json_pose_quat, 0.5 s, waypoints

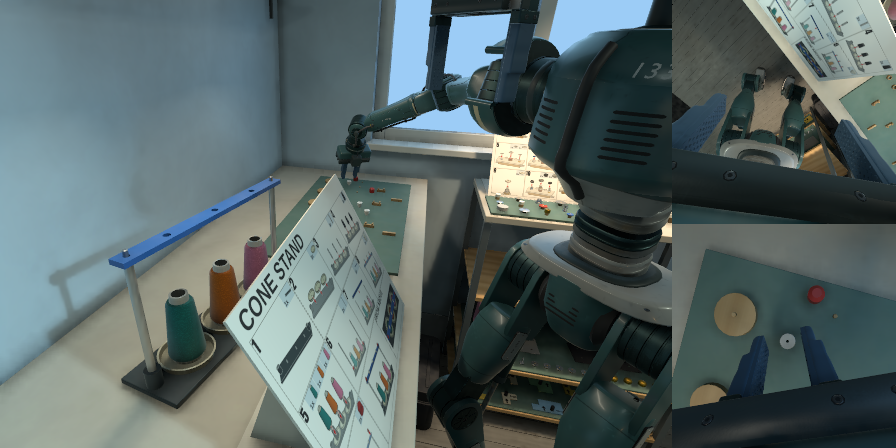R 83 -834 870, -8 -43 -90, -99 14 2, 34. L 352 -9 1257, 0 0 -100, 0 -100 0, 110. Base. Camera 689 363 1295, -38 -82 -42, -91 41 3
{"right": {"position": [0.083, -0.834, 0.870], "rotation": [0.175, 0.639, -0.736, 0.139], "gripper": 0.034}, "left": {"position": [0.352, -0.009, 1.257], "rotation": [0.000, 1.000, 0.000, 0.000], "gripper": 0.110}, "base": [0.000, 0.000, 0.000]}

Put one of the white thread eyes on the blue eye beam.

{"right": {"position": [0.082, -0.832, 0.853]}}
